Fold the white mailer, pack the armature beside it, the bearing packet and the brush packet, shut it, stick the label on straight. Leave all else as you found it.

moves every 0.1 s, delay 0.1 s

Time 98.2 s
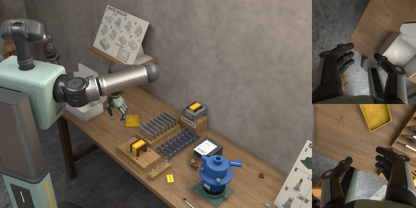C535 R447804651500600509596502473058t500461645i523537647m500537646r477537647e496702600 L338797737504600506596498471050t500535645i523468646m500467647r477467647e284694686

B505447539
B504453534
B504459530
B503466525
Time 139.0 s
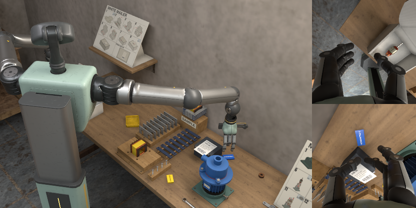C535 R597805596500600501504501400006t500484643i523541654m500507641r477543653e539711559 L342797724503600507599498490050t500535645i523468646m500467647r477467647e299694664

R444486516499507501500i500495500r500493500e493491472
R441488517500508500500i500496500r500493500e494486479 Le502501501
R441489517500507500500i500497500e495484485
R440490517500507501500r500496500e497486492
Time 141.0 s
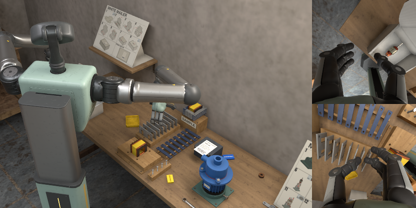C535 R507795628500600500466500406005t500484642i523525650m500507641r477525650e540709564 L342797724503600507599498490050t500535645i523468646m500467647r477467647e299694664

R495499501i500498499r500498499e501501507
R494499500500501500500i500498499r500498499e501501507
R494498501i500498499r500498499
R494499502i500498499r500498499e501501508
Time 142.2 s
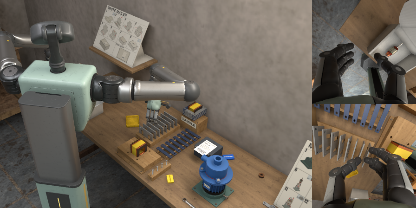C535 R501795631500600500463500407005t500484642i523520647m500507641r477520647e540710571 L342797724503600506599498490050t500535645i523468646m500467647r477467647e299694664

R494499502
R489498505500502499500
R471499513500504499500
R453499521500506500500e490484559
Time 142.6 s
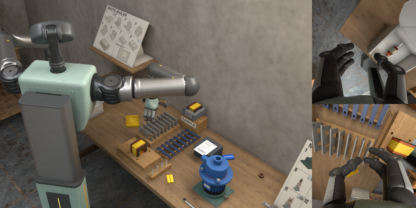C535 R496795633501600500461500408005t500484642i523520647m500507641r477520647e540705576 L342797724503600507599498490050t500535645i523468646m500467647r477467647e299694664

R444499526500507500500e482482571
R445499527500508500500e476485569
R445501527500507500500e470490567
R446502527501507500500e463495564
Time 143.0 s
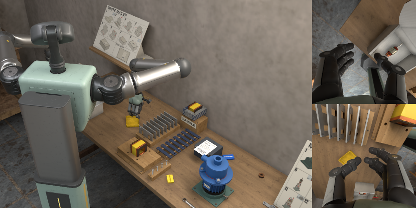C535 R472795644501600500451500413005t500484642i523520647m500507641r477520647e532698604 L342797724503600507599498490050t500535645i523468646m500467647r477467647e299694664

R448503528501507501500e460498556
R448505530501507501500
R448506531500506500500
R447505531500506500500e451501543
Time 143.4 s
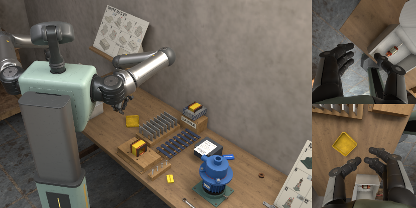C535 R449797657501600500443500418005t500484642i523520647m500507641r477520647e514697630 L342797724503600507599498490050t500535645i523468646m500467647r477467647e299694664

R448504530501507501500e448493536
R450504530501507501500e449496530
R450506531501506500500e448504527
R452509532501504500500
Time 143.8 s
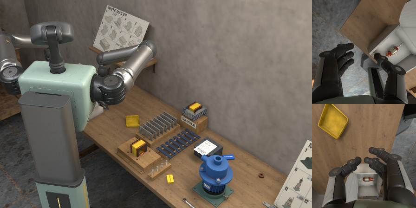C535 R425800671500600499435500424005t500484642i523520647m500507641r477520647e491696646 L342797724503600507599498490050t500535645i523468646m500467647r477467647e299694664

R454511535501503500500
R457514536501502501500
R459515536501501501500
R464516535
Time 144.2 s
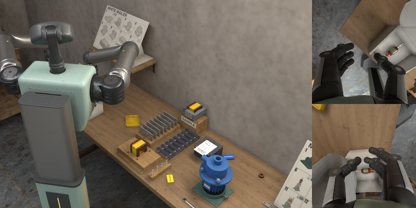C535 R405806686500600499431500427005t500484642i523520647m500507641r477520647e467702655 L342797724503600507599498490050t500535645i523468646m500467647r477467647e299694664

R469514531
R477510524
R488505513
hold
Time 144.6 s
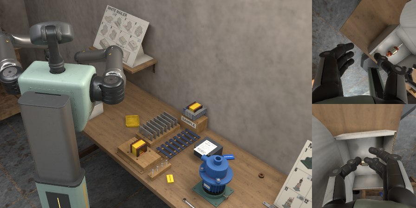C535 R392811698500600499431500427005t500484642i523520647m500507641r477520647e446709656 L342797724503600507599498490050t500535645i523468646m500467647r477467647e299694664

hold
R502499498
hold
hold
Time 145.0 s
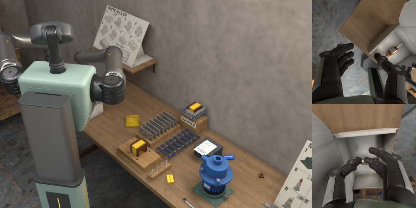C535 R392811699500600500431500427005t500484642i523520647m500507641r477520647e445709656 L342797724503600507599498490050t500535645i523468646m500467647r477467647e299694664

R501501498
R503501498
hold
hold
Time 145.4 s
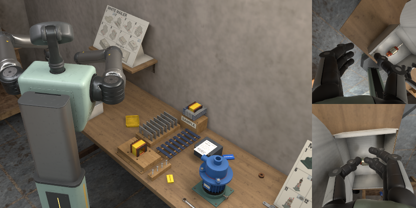C535 R392812699500600500431500427005t500484642i523520647m500507641r477520647e445709656 L342797724503600506599498490050t500535645i523468646m500467647r477467647e299694664

hold
hold
R507491488
R516484477
R524481470
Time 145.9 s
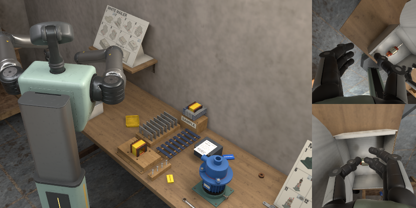C535 R393811697500600500431500427005t500484642i523520647m500507641r477520647e448708656 L342797724503600506599498490050t500535645i523468646m500467647r477467647e299694664

R529482465
R533485462
R533488464e538487492
R530491467e531482491
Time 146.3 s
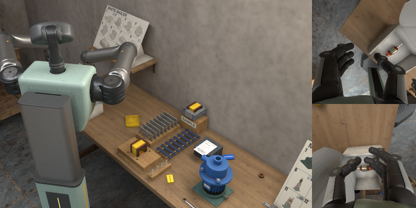C535 R405803683500600501431501427005t500484642i523520647m500507641r477520647e467703655 L342797724503600506599498490050t500535645i523468646m500467647r477467647e299694664

R524494473e523487492
R514497484
R505498495
hold
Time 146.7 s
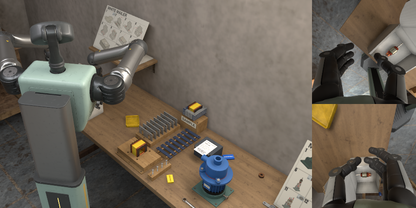C535 R415801672500600501431501427005t500484642i523520647m500507641r477520647e479697651 L342797724503600506599498490050t500535645i523468646m500467647r477467647e299694664

hold
hold
Rt500492504i500507502m500509504r500507502
Rt500474508i500525504m500527510r500522504
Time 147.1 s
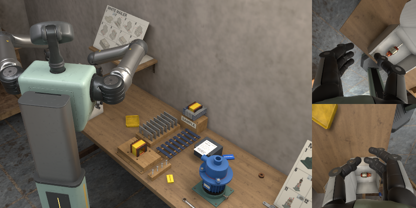C535 R415801672500600500431500427005t500484642i523520647m500507641r477520647e479697651 L342797724503600506599498490050t500535645i523468646m500467647r477467647e299694664

Rt500454506i500533504m500544509r500536504
Rt500448500i500543499m500555502r500537501
Rt500459496i500529497m500537498r500529497
Ri500520496m500523496r500520496
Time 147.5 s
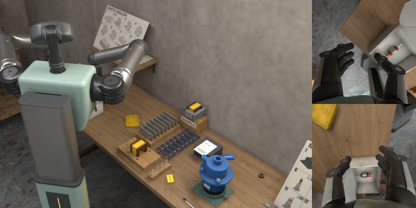C535 R415801672500600500431500427080t500449651i523552652m500547652r477551652e479697651 L342797724503600507599498490050t500535645i523468646m500467647r477467647e299694664

Rt500489496i500511496m500513496r500514496
Rt500495498i500507498
R503499497t500499498i500502498m500502498r500502498
R515499491500498500500t500504499i500496499m500495499r500496499
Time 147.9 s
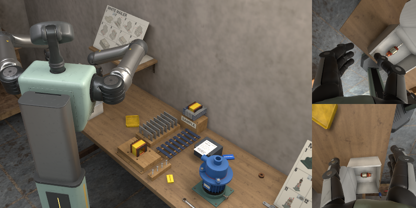C535 R415801672500600500431500427126t500426646i523572647m500572647r477572647e479697651 L342797724503600506599498490050t500535645i523468646m500467647r477467647e299694664

R529498484500496500500t500507499i500491500m500491500r500492500
R541497477500495500500t500510500i500490500m500490500r500490500
R549496473500494500500t500510500i500489500m500489500r500489500
R552496471500493500500t500509500i500489500m500489500r500489500e546493471
